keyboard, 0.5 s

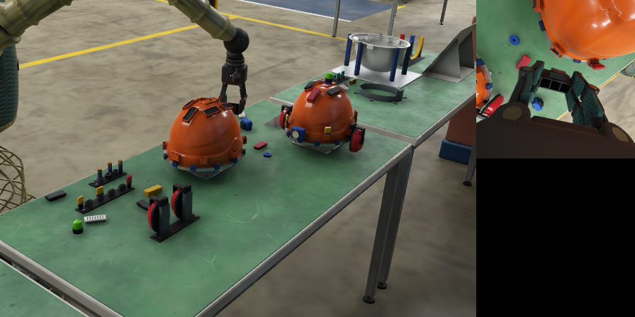R 20 711 1912, 0 100 0, -98 0 20, 51. Base. Camera 875, 2 43 90, 100 -5 0

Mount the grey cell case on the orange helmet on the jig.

> d10 f25 s24 e22 x10
